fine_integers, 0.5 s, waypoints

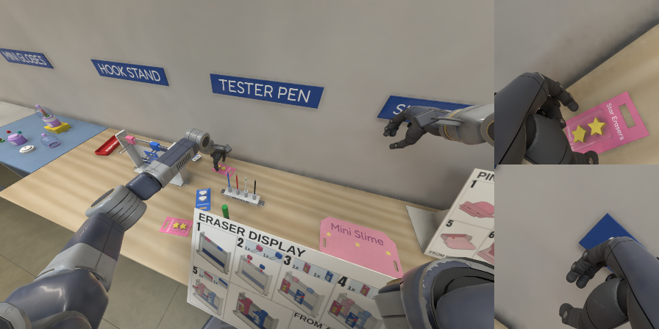R 453 -443 320, 32 -7 -94, 91 -23 33, 27, tips 16 26 124, 23 67 126, 7 67 125, -10 40 66, -21 39 59. L 681 75 33, -7 3 -100, -92 39 8, 36, tips 15 -12 125, 15 -82 125, 6 -44 74, -10 -41 66, -21 -39 59. Base. Camera 115 -8 597, 70 -6 -71, -8 -100 0
45324,-44263,32001,22560,17618,3084,2652,1559,2559,12392,2342,6676,12568,677,6746,12488,-960,4026,6561,-2097,3886,5945,68132,7491,3257,17050,-25822,-970,3633,1501,-1173,12452,1523,-8236,12525,635,-4376,7415,-962,-4064,6563,-2129,-3894,5937,0,0,0

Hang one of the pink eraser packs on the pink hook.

45301,-44210,32028,22555,17617,3079,2636,1563,2492,12364,2339,6670,12569,684,6752,12487,-963,4028,6538,-2161,3873,5944,68121,7550,1869,17115,-25883,-842,2642,1502,-1884,12455,1524,-7441,12528,637,-4377,7393,-966,-4084,6535,-2062,-3875,5911,-7,-42,0
